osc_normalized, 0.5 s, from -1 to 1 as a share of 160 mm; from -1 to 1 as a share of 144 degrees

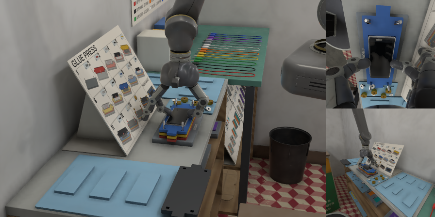R 470 116 48, 1 0 -100, 95 31 1, 46, tips 0 -36 158, 30 100 174, 0 33 161, -30 101 174. Base. Camera -162 1225 616, 49 -78 -39, -85 -52 -1

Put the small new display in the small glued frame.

[0.001, 0.001, -0.002, 0.000, 0.000, 0.000, 0.37, 0.000, -0.029, 0.018, 0.000, 0.000, 0.000, 0.000, 0.041, 0.014, 0.000, 0.002, 0.001, 0.000, 0.000, 0.000]
